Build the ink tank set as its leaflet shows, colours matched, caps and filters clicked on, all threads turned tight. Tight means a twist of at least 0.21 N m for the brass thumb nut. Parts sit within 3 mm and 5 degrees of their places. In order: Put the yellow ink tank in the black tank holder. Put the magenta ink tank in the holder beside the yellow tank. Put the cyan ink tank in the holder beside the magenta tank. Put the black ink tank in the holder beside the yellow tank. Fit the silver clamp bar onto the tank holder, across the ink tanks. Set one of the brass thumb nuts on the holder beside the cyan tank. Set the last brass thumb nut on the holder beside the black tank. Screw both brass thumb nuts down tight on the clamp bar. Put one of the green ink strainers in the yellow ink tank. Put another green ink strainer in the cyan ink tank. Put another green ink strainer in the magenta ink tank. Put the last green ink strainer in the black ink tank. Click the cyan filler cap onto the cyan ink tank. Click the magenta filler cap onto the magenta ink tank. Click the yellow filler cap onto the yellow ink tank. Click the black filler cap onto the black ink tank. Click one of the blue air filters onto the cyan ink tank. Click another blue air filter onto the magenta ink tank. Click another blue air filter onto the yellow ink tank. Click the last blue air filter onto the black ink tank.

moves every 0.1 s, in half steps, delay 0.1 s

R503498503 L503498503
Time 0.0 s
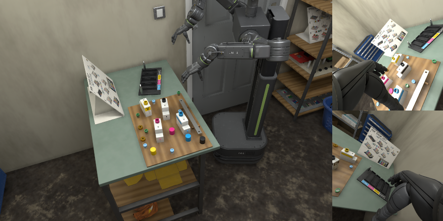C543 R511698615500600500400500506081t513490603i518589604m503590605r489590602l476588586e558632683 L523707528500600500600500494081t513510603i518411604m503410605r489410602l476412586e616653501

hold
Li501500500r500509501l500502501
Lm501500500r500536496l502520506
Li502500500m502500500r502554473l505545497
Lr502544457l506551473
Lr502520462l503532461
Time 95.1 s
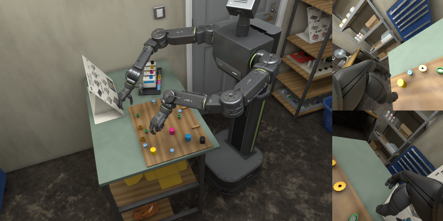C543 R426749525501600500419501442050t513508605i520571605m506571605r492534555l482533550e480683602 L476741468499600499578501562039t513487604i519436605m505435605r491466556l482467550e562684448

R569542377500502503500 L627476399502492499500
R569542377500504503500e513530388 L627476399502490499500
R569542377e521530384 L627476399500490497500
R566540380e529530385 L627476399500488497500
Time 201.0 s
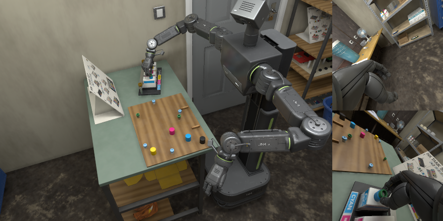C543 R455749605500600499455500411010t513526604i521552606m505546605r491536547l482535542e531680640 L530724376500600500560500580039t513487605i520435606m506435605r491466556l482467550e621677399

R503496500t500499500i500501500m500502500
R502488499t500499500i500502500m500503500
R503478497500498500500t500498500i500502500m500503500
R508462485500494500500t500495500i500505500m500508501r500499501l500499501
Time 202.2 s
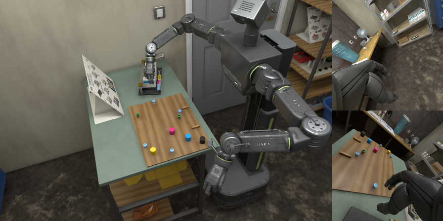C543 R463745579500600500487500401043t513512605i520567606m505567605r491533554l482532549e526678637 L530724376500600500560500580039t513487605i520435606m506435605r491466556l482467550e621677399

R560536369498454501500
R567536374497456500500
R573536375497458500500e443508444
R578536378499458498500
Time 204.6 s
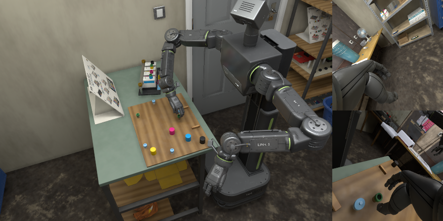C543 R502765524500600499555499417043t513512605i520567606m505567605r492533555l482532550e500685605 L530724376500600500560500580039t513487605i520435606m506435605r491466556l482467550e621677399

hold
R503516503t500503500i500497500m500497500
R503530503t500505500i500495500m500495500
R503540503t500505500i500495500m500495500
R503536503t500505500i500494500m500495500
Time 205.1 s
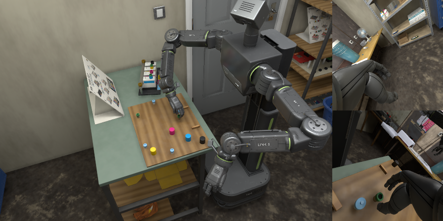C543 R502767524500600499555499417038t513514605i520565606m505564605r492533555l482532550e500686605 L530724376500600500560500580039t513487605i520435606m506435605r491466556l482467550e621677399

R504524502t500504500i500494500m500495500
Rt500504500i500494500m500495500
Rt500505500i500494500m500495500
Rt500505500i500494500m500495500
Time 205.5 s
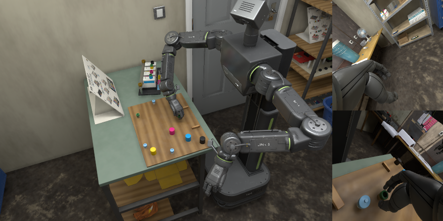C543 R502771524500600499555499417026t513519605i520557606m505558605r492533555l482532550e500689604 L530724376500600500560500580039t513487605i520435606m506435605r491466556l482467550e621677399

Rt500505500i500494500m500495500
Rt500505500i500493500m500495500
Rt500503500i500493500m500495500
Rt500503499i500497499m500499499
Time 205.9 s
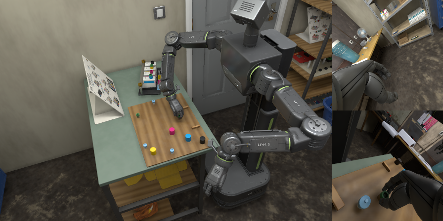C543 R502772524500600499555499417016t513523605i520551606m505553605r492533555l482532550e500689604 L530724376500600500560500580039t513487605i520435606m506435605r491466556l482467550e621677399

Rt501509497i499496498m500498498r500500499l500501499
Rt501515495i499495497m500496497r500500498l500500498
Rt501516495i498493497m500494498r500500497
Rt501514496l501500498
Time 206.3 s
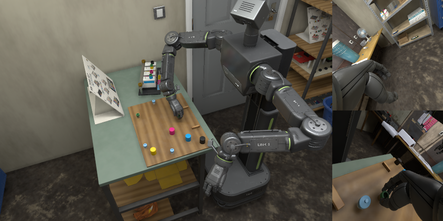C543 R502772524500600499555499417014t513525604i520550606m505552605r492533554l482533549e500689604 L530724376500600500560500580039t513487605i520435606m506435605r491466556l482467550e621677399

R501496502i498492497r500500498l501500498
R500480503m499493497r500500498
R497460505500502500500r500500498l500500498
R484434518500506500500e507460528
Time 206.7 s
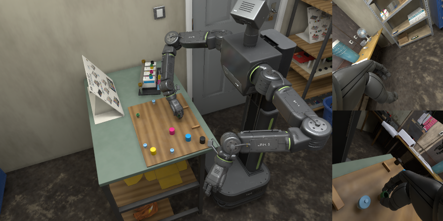C543 R502771524500600499555499417013t512525604i520549605m505552605r492533551l483533547e500688604 L530724376500600500560500580039t513487605i520435606m506435605r491466556l482467550e621677399

R467418533500512500500t502514496r500500498l500500498e515448543
R442420556500520500500
R423432577500528500500
R410446595500534500500
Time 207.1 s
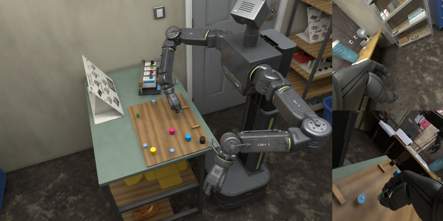C543 R498760528500600499551500414013t513525604i520549605m505552605r492533549l482533545e502682610 L530724376500600500560500580039t513487605i520435606m506435605r491466556l482467550e621677399

R406454606502536499500r500501499l500501499
R411458615502536499500
R416460622500536500500e551484564
R423462626500536500500
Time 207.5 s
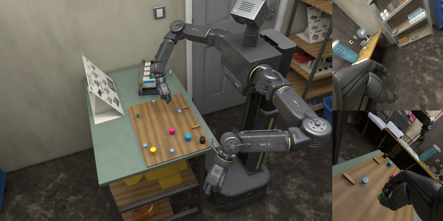C543 R484753543500600499535499406013t513525604i520549605m505552605r492534548l482533544e509679621 L530724376500600500560500580039t513487605i520435606m506435605r491466556l482467550e621677399

R427460628500538500500r500501499l500501499
R434460630500538500500
R442458634501538502500
R449458636503538500500
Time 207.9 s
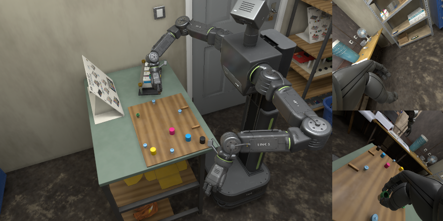C543 R472747562500600499516499401013t513525604i520549605m505552605r492535547l482534543e518678630 L530724376500600500560500580039t513487605i520435606m506435605r491466556l482467550e621677399

R455458639503540500500r499501500
R462460641502542499500
R468464643500542500500
R481474646500544500500
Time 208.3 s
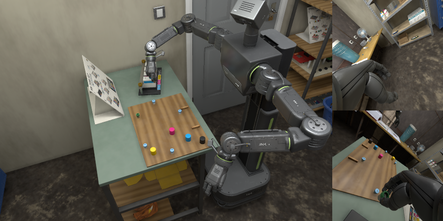C543 R464740583500600499495499400013t513525604i520549605m505552605r491535547l482535543e527677637 L530724376500600500560500580039t513487605i520435606m506435605r491466556l482467550e621677399

R489484647500546500500
R484496643503548500500
R476508634503546500500
R473526605503536500500
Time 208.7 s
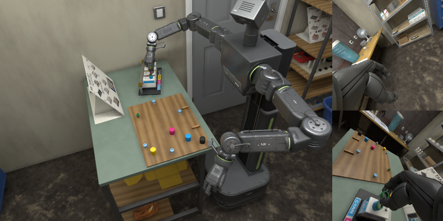C543 R461737605500600499471499404013t513525604i520549605m505552605r491536547l482535543e536678643 L530724377500600500560500580039t513487605i520435606m506435605r491466556l482467550e621677399

R478540570500524500500
R486536540
hold
hold
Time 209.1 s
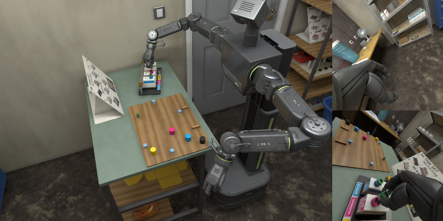C543 R457742619500600499456499410013t513525604i520549605m505552605r491536547l482535543e536679643 L530724377500600500560500580039t513487605i520435606m506435605r491466556l482467550e621677399

hold
R503500500503500500500
hold
hold
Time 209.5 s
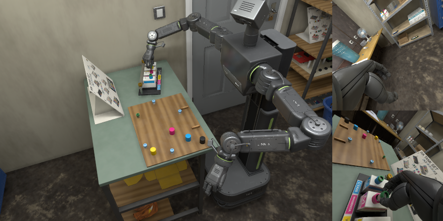C543 R457743620500600499455499411013t513525604i520549605m505552605r491536547l482535543e536679642 L530724377500600500560500580039t513487605i520435606m506435605r491466556l482467550e621677399

hold
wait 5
R502500499
R502504496
R502510496
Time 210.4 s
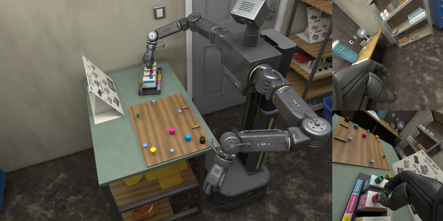C543 R457743620500600500455500410013t513525604i520549605m505552605r491536547l482535543e536679642 L530724377500600500560500580039t513487605i520435606m506435605r491466556l482467550e621677399

R502516499
R502520499
R503522500
R502520499498500501500
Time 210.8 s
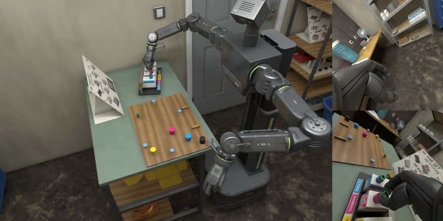C543 R457746619500600500455500411013t513525604i520549605m505552605r491536547l482535543e535679642 L530724377500600500560500580039t513487605i520435606m506435605r491466556l482467550e621677399

R502518499
R502514499
R503510500
hold
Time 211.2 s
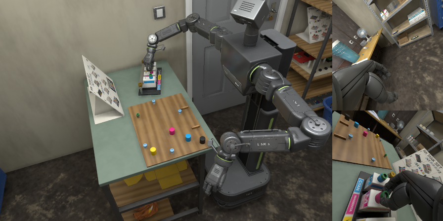C543 R457749619500600499455500410013t513525604i520549605m505551605r491536547l482535543e534680642 L530724377500600500560500580039t513487605i520435606m506435605r491466556l482467550e621677399

hold
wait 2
Rt500514496
hold
hold
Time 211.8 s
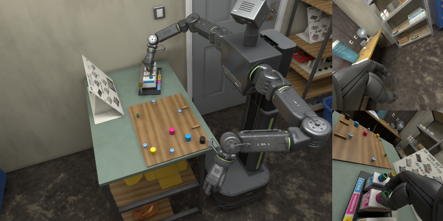C543 R457749619500600499455500410013t513525604i520549605m505551605r491536547l482535543e534680642 L530724377500600500560500580039t513487605i520435606m506435605r491466556l482467550e621677399

R502498499
hold
hold
Rt501511497i499495498m500495498
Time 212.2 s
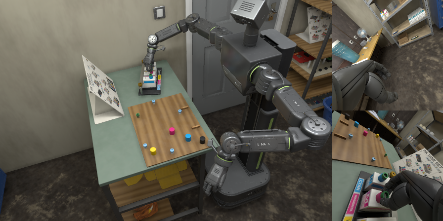C543 R457749619500600500455500411013t512525604i520549605m505551605r491536547l482535543e534680642 L530724377500600500560500580039t513487605i520435606m506435605r491466556l482467550e621677399

R503496500t500504499i500498499m500498499
Rt500499500i500501500m500501500
R503494500t500499500i500501500m500501500
R503488500t500498500i500502500m500502500
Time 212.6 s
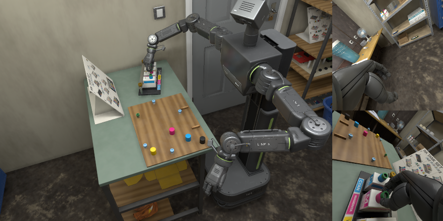C543 R457749619500600500455500411015t512524604i520550605m505552605r491536547l482535543e534680642 L530724377500600500560500580039t513487605i520435606m506435605r491466556l482467550e621677399

R502478496t500498500i500502500m500502500
R496462480500504500500t500495500i500507500m500506500r500500501l500500501
R491452455500508500500t501490500i500513500m500511500r500499504l501498502
R483460420500514500500t501490500i500514500m500512500r500499503l500499504
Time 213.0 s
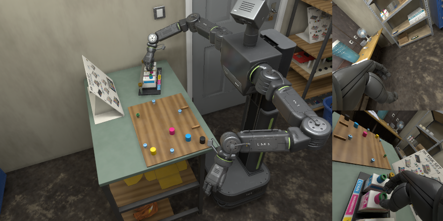C543 R457747618500600500455500411021t512521605i520553605m505555605r491536547l482535543e535679642 L530724377500600500560500580039t513487605i520435606m506435605r491466556l482467550e621677399

R476474387500518500500r500499505
R470492364500522500500m501504500r500499504l500500502
R468506352500524500500t500499500r500499504l500500502
R467520351498526501500r500500502l500500502
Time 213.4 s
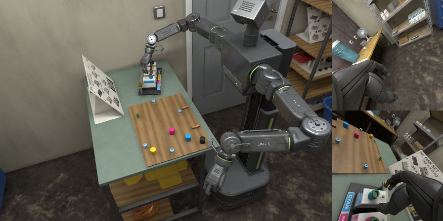C543 R453742604500600500448500415043t512512605i520567605m505567605r491534553l481533547e533679641 L530724377500600500560500580039t513487605i520435606m506435605r491466556l482467550e621677399

R468532352498526501500e430496454
R469542354498526501500r500500501l501500501
R471546355498524501500l501500501
R471548355498524501500
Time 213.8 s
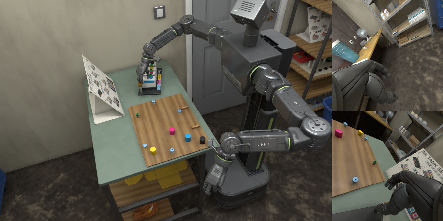C543 R448746582501600500436501423044t512511605i520567605m506567605r491534555l481533549e523679634 L530724377500600500560500580039t513487605i520435606m506435605r491466556l482467550e621677399

R471550355498524501500l500500501
R471550355500524503500
R469550357500524503500
R470550358500524503500e427522381
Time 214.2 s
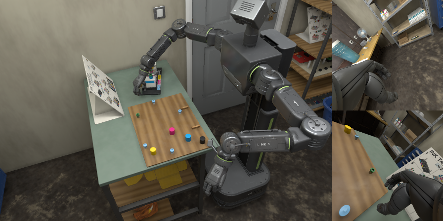C543 R443754560501600500427501432044t512511605i520567605m506567605r491534556l482533550e510679622 L530724376500600500560500580039t513487605i520435606m506435605r491466556l482467550e621677399

R470550364500524503500
R477548384498520501500
R481542409500516503500
R488530445
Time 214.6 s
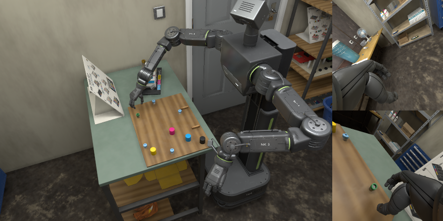C543 R438761539501600500419501441044t512511605i520567605m506567605r491534556l482533550e500683604 L530724376500600500560500580039t513487605i520435606m506435605r491466556l482467550e621677399

R494516474500506503500
R499508493
hold
hold
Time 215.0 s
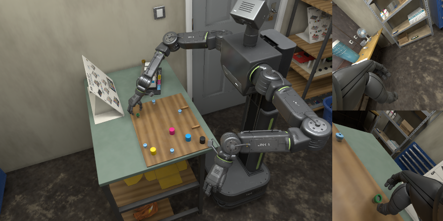C543 R437765531500600500417500445044t512511605i520567605m506567605r491534556l482533550e497686597 L530724376500600500560500580039t513487605i520435606m506435605r491466556l482467550e621677399

R501500502
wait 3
R501500504
hold
hold
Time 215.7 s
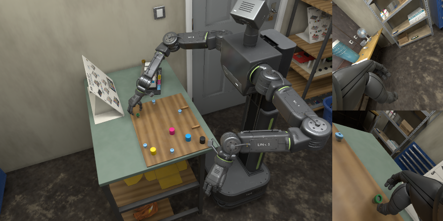C543 R436765531500600500417500445044t512511605i520567605m506567605r491534556l482533550e497687597 L530724376500600500560500580039t513487605i520435606m506435605r491466556l482467550e621677399

hold
R501498502
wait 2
R505514503t500505500i500495500m500495500
R508528504
R508536504t500505500i500495500m500495500
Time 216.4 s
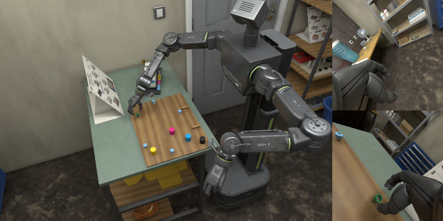C543 R436766532500600500417500445039t512513605i520565605m506565605r491534556l482533550e497687597 L530724376500600500560500580039t513487605i520435606m506435605r491466556l482467550e621677399

R505534503t500504500i500495500m500495500
R503522503t500504500i500495500m500495500
Rt500504500i500495500m500495500
R501504502t500505500i500495500m500495500
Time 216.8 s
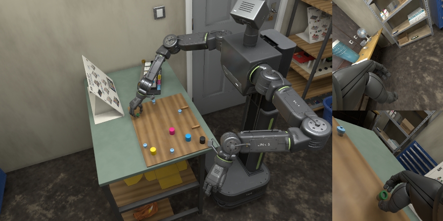C543 R437771532500600500417500445028t513518605i520559605m506559605r491534556l482533550e498690596 L530724376500600500560500580039t513487605i520435606m506435605r491466556l482467550e621677399

Rt500505500i500495500m500495500
Rt500505500i500495500m500495500
Rt500505500i500494500m500495500
Rt500505500i500494500m500495500
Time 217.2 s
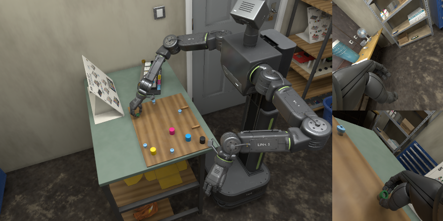C543 R437772532500600500417500445017t513523605i520553606m506553605r491534556l482533550e498690596 L530724376500600500560500580039t513487605i520435606m506435605r491466556l482467550e621677399

Rt500500499i500500499m500495500
Rt500503499i499497499m500499500
Rt501509498i499495499m500498499r500500499
Rt501514497i499493499m499497498r500500497l501500498
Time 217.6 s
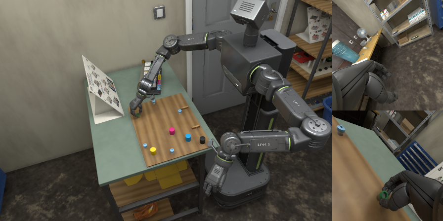C543 R437772532500600500417500445015t512523605i520552606m506550606r491534556l482533550e498690596 L530724376500600500560500580039t513487605i520435606m506435605r491466556l482467550e621677399

Ri499493498
R503496503m499496498
R502480506t502511497i498492497r500500498l501500498
R504462515500502500500m500496498r500500498
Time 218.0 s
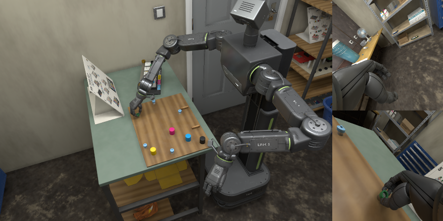C543 R437772532500600500417500445013t511525605i521551606m505550605r491534553l482533548e498690596 L530724376500600500560500580039t513487605i520435606m506435605r491466556l482467550e621677399

R508446540500508500500e509464542
R514438569500514500500t503511497r500500498l500500498e519460567
R518436600500520500500e533458587
R523438621499522498500t503512496m500496498r500500498l500500498e546462599
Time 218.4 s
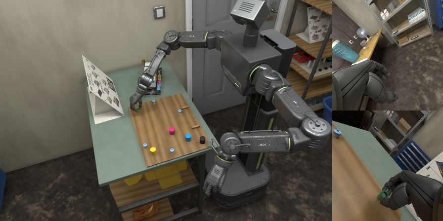C543 R438764538499600500414499448013t512525605i520551606m505549605r492533551l482533545e499686601 L530724376500600500560500580039t513487605i520435606m506435605r491466556l482467550e621677399

R525440633499524498500t502514496i499491497m500495498r500501498e556464602 Le496496498
R526442637499524498500t502515496i499490497l500501499
R526444637502526499500l500501499
R525442636502526499500i498490497r500501499
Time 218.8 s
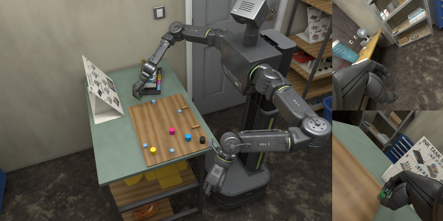C543 R441755557499600499409499459012t512525605i521551606m505549605r492534549l482534544e507680617 L530724376500600500560500580039t513487605i520435606m506435605r491466556l482467550e621677399

R526442637502526499500l500501499
R526442637500526497500
R527442639500526497500
R524442639499526498500t503515495r500501499
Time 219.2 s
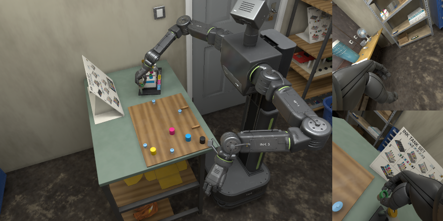C543 R445746578500600500404499472012t511526605i521551606m505549605r492535548l482535543e519678631 L530724376500600500560500580039t513487605i520435606m506435605r491466556l482467550e621677399

R526450640500526500500
R525460643500528500500
R527472644502528499500
R526484647502528499500
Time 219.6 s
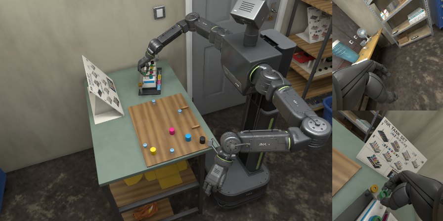C543 R448738599500600499401499486012t511526605i521551606m505549605r492536547l482535543e533678641 L530724376500600500560500580039t513487605i520435606m506435605r491466556l482467550e621677399

R526492647502528499500
R528498649502528499500t504513496
R526500647500528500500t504514496e559512518
R526500647500528500500i497489496e554514515
